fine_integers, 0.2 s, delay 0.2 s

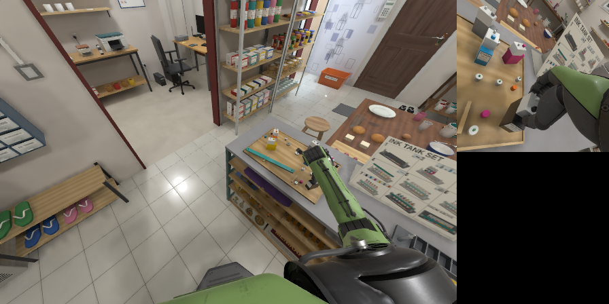R 421 -534 115, -17 -4 -98, 11 -99 2, 36, tips 15 21 124, 24 72 125, 6 72 125, -10 43 56. Base. Camera 127 -17 759, 65 -14 -75, -21 -98 0
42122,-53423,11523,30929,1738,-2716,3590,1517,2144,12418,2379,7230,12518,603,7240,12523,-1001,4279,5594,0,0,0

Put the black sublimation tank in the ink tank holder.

43887,-50208,13794,30677,4794,-3576,2087,1716,4650,11716,2280,6031,12269,608,6092,12172,-997,4250,5595,0,0,0
